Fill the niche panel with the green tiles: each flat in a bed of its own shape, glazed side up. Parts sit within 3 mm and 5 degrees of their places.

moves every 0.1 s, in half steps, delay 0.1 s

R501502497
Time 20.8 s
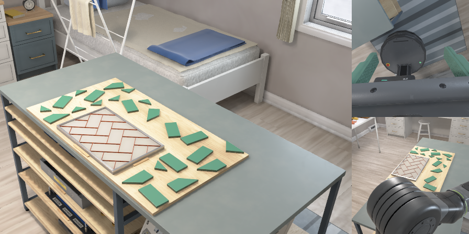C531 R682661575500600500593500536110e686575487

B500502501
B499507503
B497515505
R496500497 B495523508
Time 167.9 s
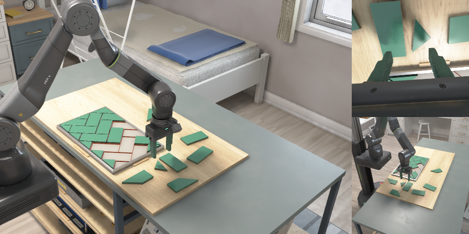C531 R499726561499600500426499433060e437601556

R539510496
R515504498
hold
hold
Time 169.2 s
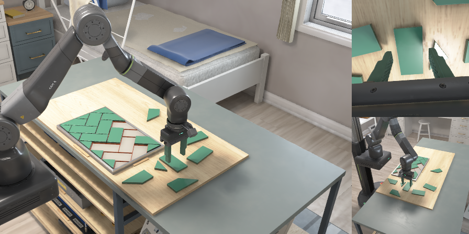C531 R507728560500600500426500433060e441604556

R498528501
R498532501
R498526501
R497516499
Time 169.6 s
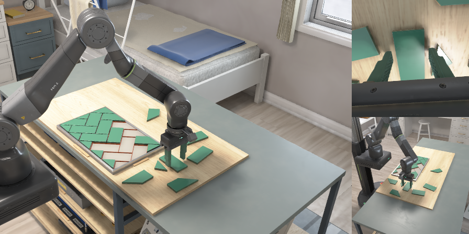C531 R507734561500600500426500433060e444608557

R497506499
hold
R498500501500502500485
hold
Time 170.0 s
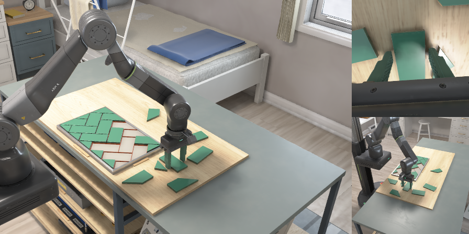C531 R507735560500600500425500434060e444608557

hold
hold
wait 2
R497480499
R496464500500498500500
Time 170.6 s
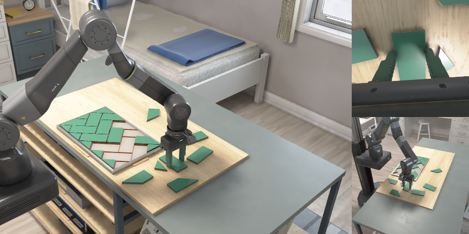C531 R507734561500600500425500434049e444608557

R485456502500494500500
R471458503500488500500
R447466505500478500500
R424478509500466500500
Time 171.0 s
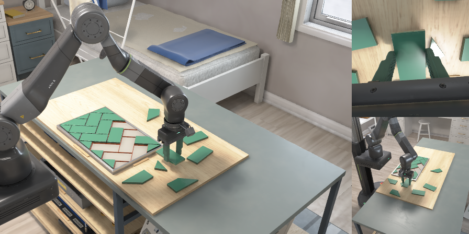C531 R501726561500600500431500427049e437601556

R399490512500454500500
R379496514500446500500
R370498515500442500500
R372500514500442500500
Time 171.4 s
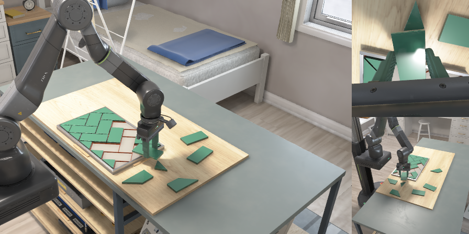C531 R477725564501600500463500407049e423591557

R390504513501450502500
R411508510501460502500
R439510507501474502500
R463508503500484500500
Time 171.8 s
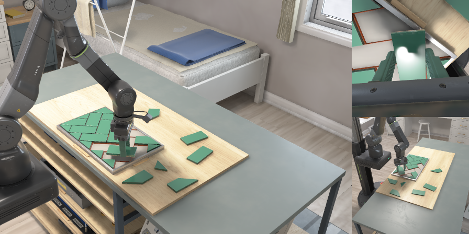C531 R458727566500600500493500400049e415587559

R482504501
hold
hold
hold
hold
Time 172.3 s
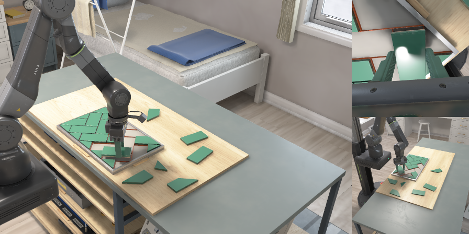C531 R456728566500600500496500400049e414587560

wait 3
R500512500
R500524500
R499524498
R497512499
R497504499
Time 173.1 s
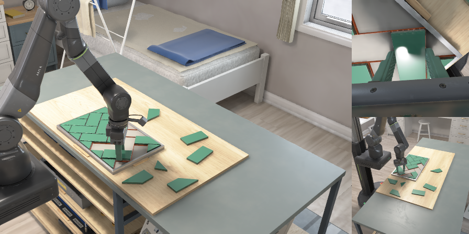C531 R456732566500600500496500400049e417589562

R497502499500500500510
R497500499500500500505
hold
hold
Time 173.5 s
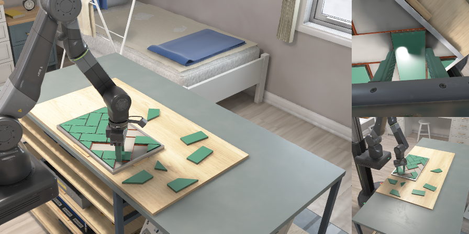C531 R456732566500600500496500400050e418589562

R500500500
hold
hold
hold
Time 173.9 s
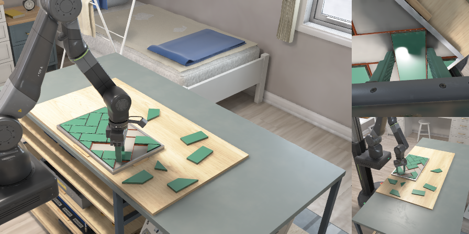C531 R456733566500600500496500400054e418590562

R497484499
R501472497500498500507
R513464490500494500500
R532466479500486500500
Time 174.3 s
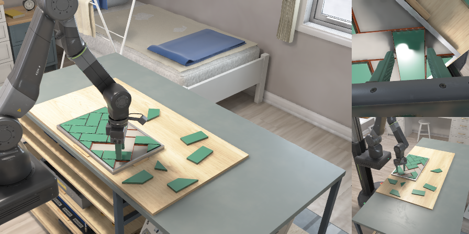C531 R457729566500600500497500400054e416588561

R562474460500476500500
R590486444500466500500
R607494434500458500500
R614498430500454500500
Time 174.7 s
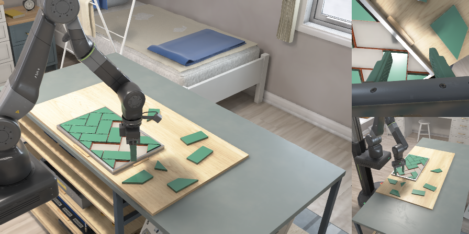C531 R472724557500600500517500401061e419588554

R616500429499454498500
R614504430499456498500
R608508431499458498500
R599514436499460498500
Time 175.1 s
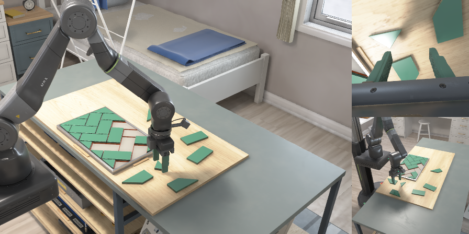C531 R499725540500600501551501414061e437598545

R573514454499470498500
R544512472499480498500
R519504489
hold
